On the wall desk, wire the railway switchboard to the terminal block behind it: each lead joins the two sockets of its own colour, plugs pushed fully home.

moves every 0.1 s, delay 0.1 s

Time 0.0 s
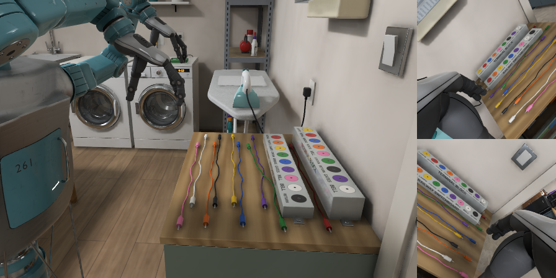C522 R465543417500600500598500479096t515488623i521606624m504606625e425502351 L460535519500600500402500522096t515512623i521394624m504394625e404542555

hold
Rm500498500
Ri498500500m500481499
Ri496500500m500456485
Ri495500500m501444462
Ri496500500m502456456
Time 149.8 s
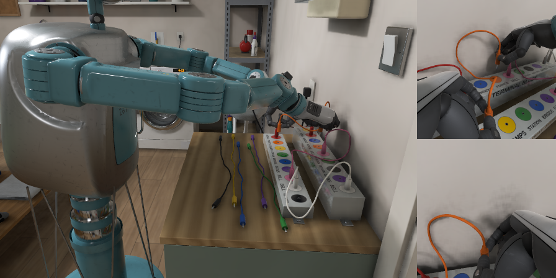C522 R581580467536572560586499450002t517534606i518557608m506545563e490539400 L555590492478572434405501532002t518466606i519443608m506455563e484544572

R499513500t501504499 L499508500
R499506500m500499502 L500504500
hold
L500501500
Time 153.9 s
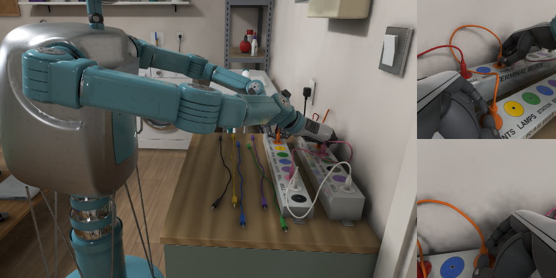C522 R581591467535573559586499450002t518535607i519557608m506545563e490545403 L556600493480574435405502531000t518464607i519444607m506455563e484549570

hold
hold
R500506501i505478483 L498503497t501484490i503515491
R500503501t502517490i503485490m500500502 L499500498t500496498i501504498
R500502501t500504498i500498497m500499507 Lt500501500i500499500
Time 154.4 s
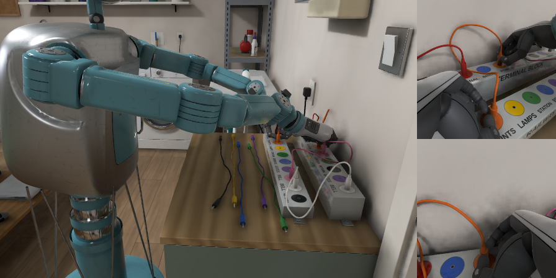C522 R581591467535573559587499450002t518535607i519557608m506545563e490545402 L556600494480574436405502531000t518464607i519444607m506455563e484549570

R500502500500501500500t499496501i499506499 L499499498t500502500
Ri499507499 L498495497t500503500i499498500
Rt499495501i499507501m500500504 L498491497t500504500i499497500e501490502
Rt500498499i500503501 L498489497t500504500i499496500
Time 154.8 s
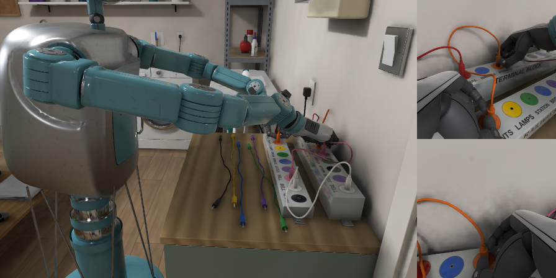C522 R581591466535573558586499449007t517532607i518562607m506544569e490545402 L555598493479574436405501532002t518466607i518442607m506455563e484548570

L498489497
Ri500499500m500500502 L499494499m500500502
Rm500500502 Li500499500m500501506
L500500500i500499500m500502507
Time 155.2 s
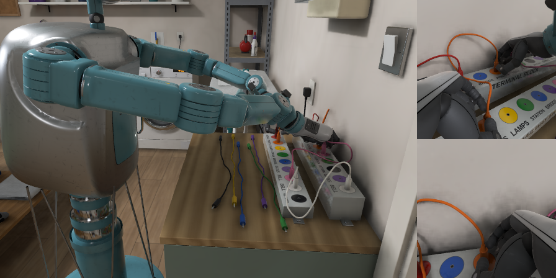C522 R581591467535573558586499449009t517530606i518564608m506544572e489545403 L555595492479574436405501532007t518469607i518438607m506455564e484545571

Rm500500502 Lm500501507
Lt500497500i500503500m500500507
Rm500500501 L501500499t500495500i501505500
L502500498
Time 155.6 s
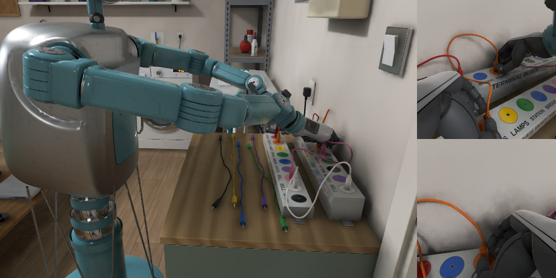C522 R581591467535573559586499449008t517530606i518564608m506544574e489545403 L555595492479574436405501532005t518468607i518439608m506457573e484545571

Li501505500
Lt500498500i500505500
L500500500
Lt500498500i500505500
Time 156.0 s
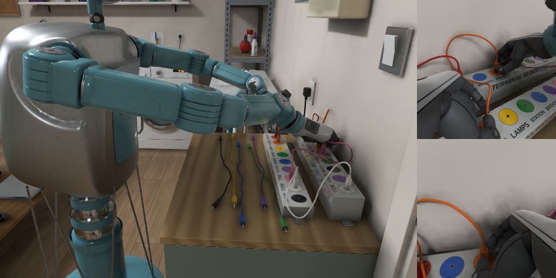C522 R581591467535573559586499449008t517530606i518564608m506544574e490545403 L555595491479574436405501532000t518464607i519445608m507456574e484545571

L500501500t501498498i501504498m500500499
L500502501t502488492i503513492m500500497
L500503501t503479485i505520484
L500504501t503476483i505522482m500500497
Lt503478485m500500497
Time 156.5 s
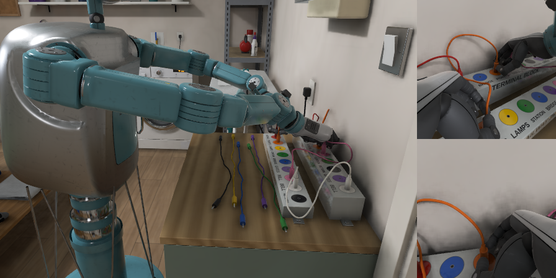C522 R581591467536573559586499449008t517530606i518564608m506544574e490545403 L555595491479574436405501532000t518462605i519448607m507456572e484545571

Lt503479487i505520486m500500497
Lm500500497
Lm500500497
hold
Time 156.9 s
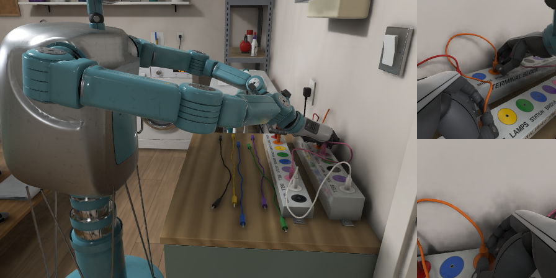C522 R581591467536573559586499449008t517530606i518564608m506544574e489545403 L555595491479574436405502532000t518461604i519449606m507456569e485545571

Li505520484m500500497
L501504503
L501505503m500500497
L500506503
L500508504
L500509504i505520485m500499499
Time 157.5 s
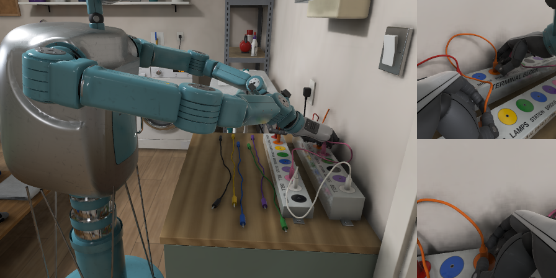C522 R581591467536573559586499449008t517530606i518564608m506544574e489545403 L555595491480574436405502532000t518461604i520449606m507456564e484546571

L500511504
R501501501 L500512504
L500513505
hold
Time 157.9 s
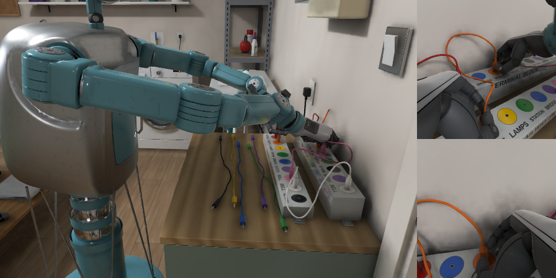C522 R581591467536573559586499449008t517530606i518564608m506544574e489545403 L555596491480574435405502532000t519460603i520450605m507455563e484546570

hold
L501512505
L501513505
hold
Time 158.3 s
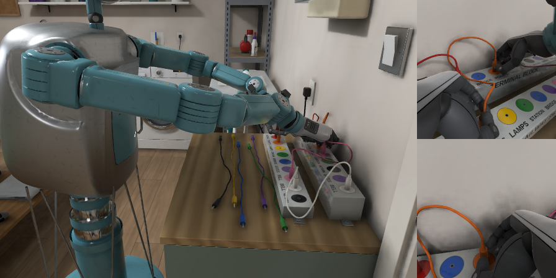C522 R581591467536573559586499449008t517530606i518564608m506544574e489545403 L555596491480574435405502532000t519460603i520450605m507455563e485546570

L502514505
hold
L501515506
L501515506
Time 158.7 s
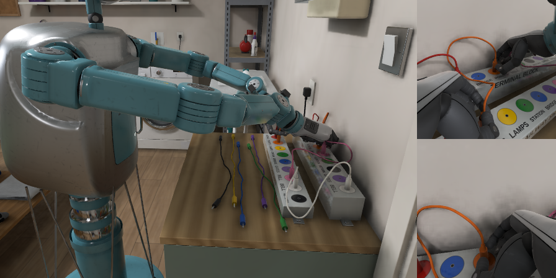C522 R580591467536573559586499449008t517530606i518564608m506544574e489545403 L555596490480574435405503532000t519460603i520450605m507455563e485546570

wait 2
L501515505
L500514503
L500514502
L500514501
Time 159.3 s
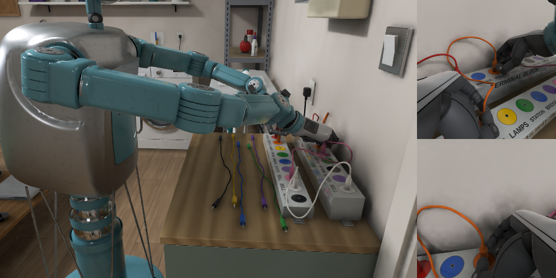C522 R580591467536573559586499449008t517530606i518564608m506544574e489545403 L555596490481574435405503532000t519460602i520450605m507455563e485546570

L500514501
L500514500
Li504519487
hold
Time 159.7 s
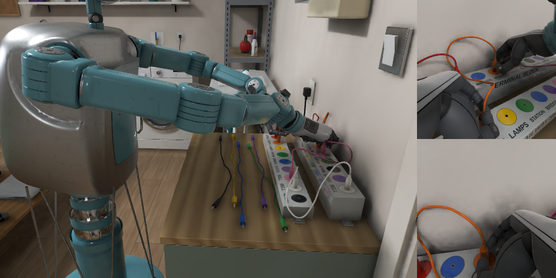C522 R580591467536573559586499449008t517530606i518564608m506544574e490545403 L555596490481574435405503531000t519460602i520450605m507455563e485546570

hold
L499514501
hold
L498514502
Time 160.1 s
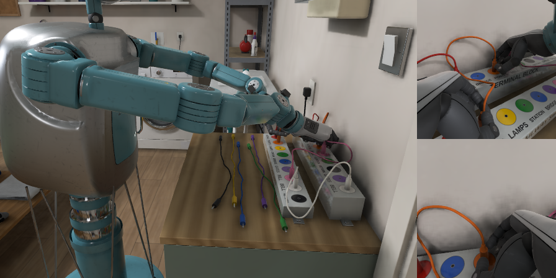C522 R581591467536573559586499449008t517530606i518564608m506544574e490545403 L555596490481574435405503531000t519460602i520450605m507455563e485546570

hold
L498514503
hold
hold
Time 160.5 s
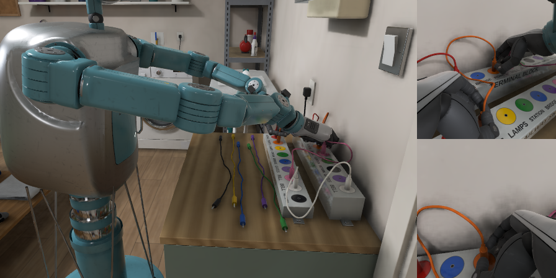C522 R581591467536573559586499449008t517530606i518564608m506544574e490545403 L555596490481574435405503532000t519460602i520450605m507455563e485547570

L498514503
hold
Lt502480489
L499515503
